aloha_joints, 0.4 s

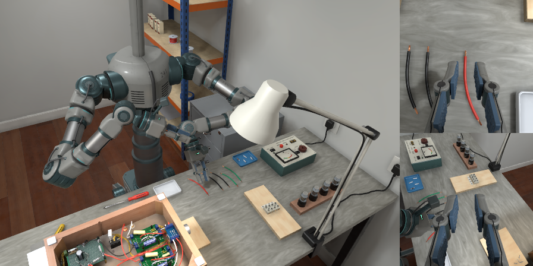R joints 62 38 -34 132 -111 71 8, 464 -35 332, 46 77 -45, 88 -45 14, 22. L joints 77 31 -97 130 -154 94 99, 445 60 58, 64 -2 -76, -3 -100 0, 22. Torso joints 272. Base. Camera 1165 -449 981, -66 44 -61, 54 84 3
[1.337, 0.534, -1.698, 2.270, -2.686, 1.647, 1.720, 0.22, 1.081, 0.662, -0.590, 2.301, -1.929, 1.238, 0.133, 0.23, 0.272, 0.000, 0.000, 0.000]

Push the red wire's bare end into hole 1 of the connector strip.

[1.295, 0.531, -1.752, 2.179, -2.761, 1.554, 1.721, 0.22, 1.081, 0.662, -0.589, 2.302, -1.929, 1.238, 0.133, 0.23, 0.272, 0.000, 0.000, 0.000]
